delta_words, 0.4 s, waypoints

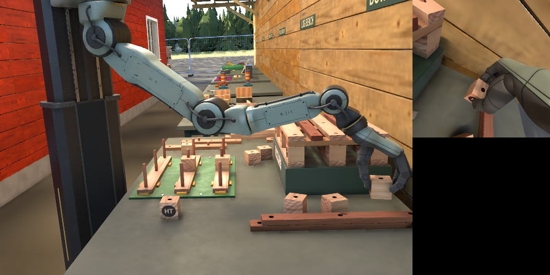R 452 370 973, 1 100 0, 96 -1 -29, 44, tips 20 25 148, 28 88 150, 5 88 150, -16 81 146. Base. Camera 459, -1 22 97, 100 5 0

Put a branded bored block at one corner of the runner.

R left 141 up 29 near 41 cw 9 close 15t503535490i499478495m501487496r500500500
